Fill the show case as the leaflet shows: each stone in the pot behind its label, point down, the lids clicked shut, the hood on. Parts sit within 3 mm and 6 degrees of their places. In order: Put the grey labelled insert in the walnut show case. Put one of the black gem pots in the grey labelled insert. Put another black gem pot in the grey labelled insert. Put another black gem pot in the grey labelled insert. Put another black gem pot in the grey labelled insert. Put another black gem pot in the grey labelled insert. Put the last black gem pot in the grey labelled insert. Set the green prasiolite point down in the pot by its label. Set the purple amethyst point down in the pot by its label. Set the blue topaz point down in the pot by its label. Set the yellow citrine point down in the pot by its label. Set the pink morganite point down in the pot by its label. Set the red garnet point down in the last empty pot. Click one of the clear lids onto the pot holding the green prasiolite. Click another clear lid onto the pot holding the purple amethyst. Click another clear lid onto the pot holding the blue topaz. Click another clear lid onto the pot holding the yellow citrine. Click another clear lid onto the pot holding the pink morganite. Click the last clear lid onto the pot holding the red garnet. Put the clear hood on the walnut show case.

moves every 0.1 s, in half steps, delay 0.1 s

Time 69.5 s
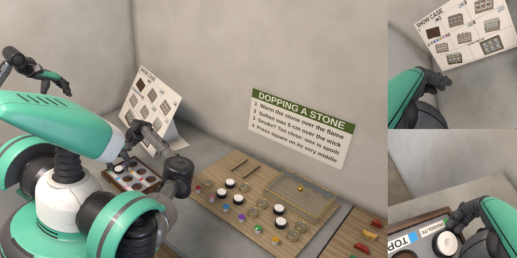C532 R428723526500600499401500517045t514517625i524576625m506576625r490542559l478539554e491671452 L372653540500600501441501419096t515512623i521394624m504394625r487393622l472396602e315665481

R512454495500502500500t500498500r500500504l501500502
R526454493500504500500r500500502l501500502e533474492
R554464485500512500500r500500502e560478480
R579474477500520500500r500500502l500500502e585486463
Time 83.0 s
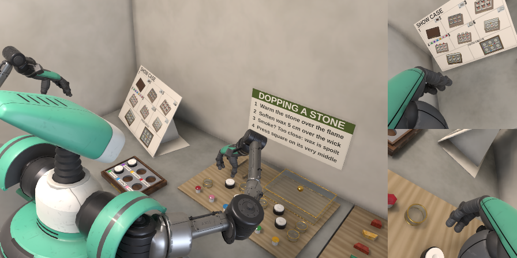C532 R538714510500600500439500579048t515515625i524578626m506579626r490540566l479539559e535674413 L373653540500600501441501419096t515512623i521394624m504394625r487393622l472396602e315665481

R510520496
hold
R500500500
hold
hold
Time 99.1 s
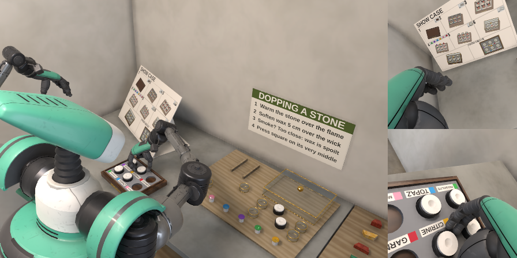C532 R451724526500600500401500517043t515517625i524575626m507575626r490542558l478541552e503672447 L372653540500600501441501419096t515512623i521394624m504394625r487393622l472396602e315665481

R500488500t500498500i500503500m499503500r500500504l500500504
R500470500r500500504l500500502
R504458496r500500502l500500502
R512454492r500500502
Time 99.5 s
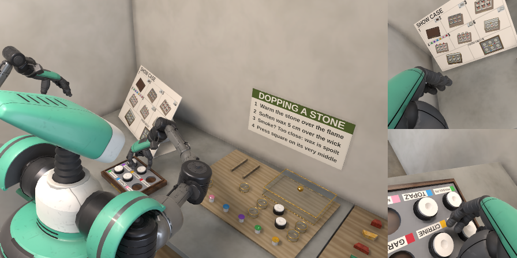C532 R451720526500600500401500517048t515515625i524578626m506578626r490542563l478540557e503671447 L372653540500600501441501419096t515512623i521394624m504394625r487393622l472396602e315665481

R530458483
R554468473500504500500r500500501l501500501
R575478461500506500500r500499501e567490455
R588486454500508500500l501500501e572492445
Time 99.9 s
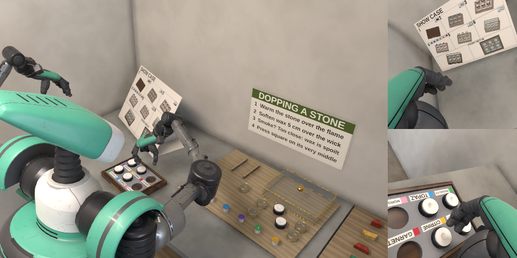C532 R460712521501600500402500519049t515515625i524579626m506579626r490541565l478540558e510668444 L372653540500600501441501419096t515512623i521394624m504394625r487393622l472396602e315665481

R593492453499510501500r500499501e568496441
R593498450499510501500l500499501
R593498450499510499500
R593500453499510499500
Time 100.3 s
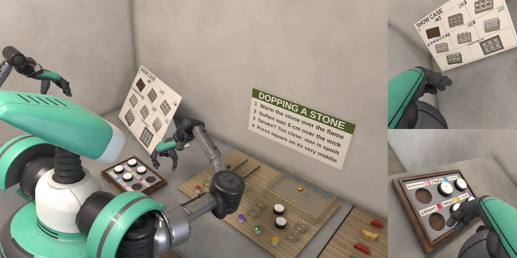C532 R480710511500600501403500526049t515515625i524579626m506579626r490540566l479539559e525668430 L372653540500600501441501419096t515512623i521394624m504394625r487393622l472396602e315665481

R593500453499510501500e543500434
R594500452499510501500e538496435
R594498452500512500500
R593498453499512499500
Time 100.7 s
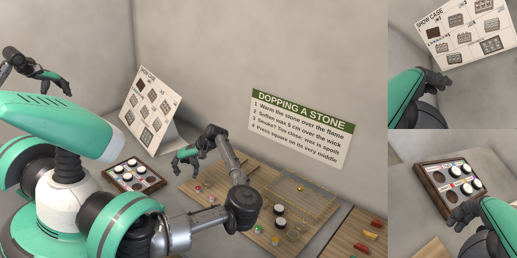C532 R500710500500600501406500533049t515515625i524579626m506579626r490540566l478539560e535668416 L372653540500600501441501419096t515512623i521394624m504394625r487393622l472396602e315665481

R591500452497510500500
R591500452499510501500e518496443
R594500452500510500500e515492445
R594500452499510499500e512494451
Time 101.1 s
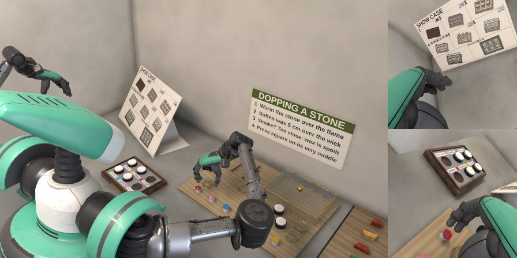C532 R520710490500600500409500541049t515515625i524579626m506579626r490540566l478539560e540668402 L372653540500600501441501419096t515512623i521394624m504394625r487393622l472396602e315665481

R593500453499510499500e509498457
R593500453500512500500e507498461
R593498453500512500500e504494463
R591500452500510500500
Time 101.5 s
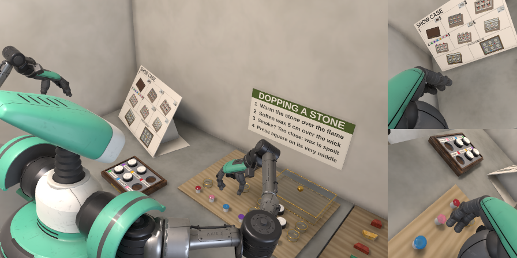C532 R540710480500600500413500548049t515515625i524579626m506579626r490540566l478539560e542667392 L373653540500600501441501419096t515512623i521394624m504394625r487393622l472396602e315665481

R593500450499510499500
R594502452499510499500
R593502453500510500500
R591506455500510500500
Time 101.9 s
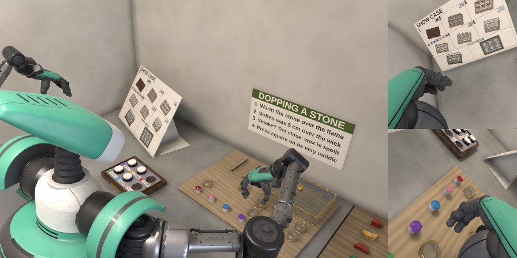C532 R560710469500600501416500555049t515515625i524579626m506579626r490540566l478539560e543667387 L372653540500600501441501419096t515512623i521394624m504394625r487393622l472396602e315665481

R587512456499510499500e501494507
R575518461e499494514
R554524473499502499500
R529528487
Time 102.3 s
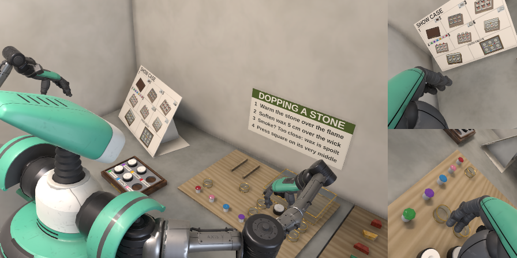C532 R577713460500600500420500559049t515515625i524579626m506579626r490540566l478539560e543666388 L373653540500600501441501419096t515512623i521394624m504394625r487393622l472396602e315665481

R512522495
R503512497
hold
hold
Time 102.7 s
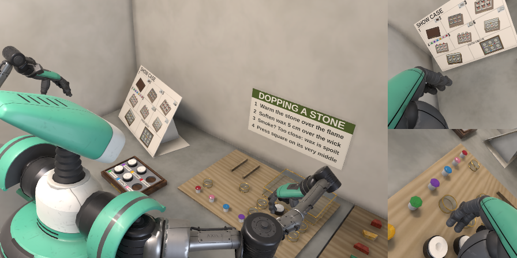C532 R580717459500600500420500560049t515515625i524579626m506579626r490540566l478539560e543668390 L372653540500600501441501419096t515512623i521394624m504394625r487393622l472396602e315665481

hold
R500508503
R500520503
R500530500
R500534500t500504500i500497500m500497500
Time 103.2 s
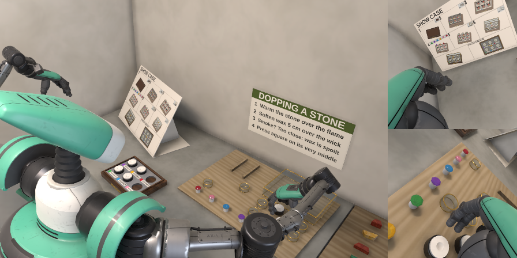C532 R579720459500600500420500559049t515515625i524579626m506579626r490540566l478539560e542669391 L372653540500600501441501419096t515512623i521394624m504394625r487393622l472396602e315665481

R500530500t500506500i500495500m500494500
R500522500i500494500
R500512500t500506500i500494500m500494500
R500504500t500506500i500494500m500494500
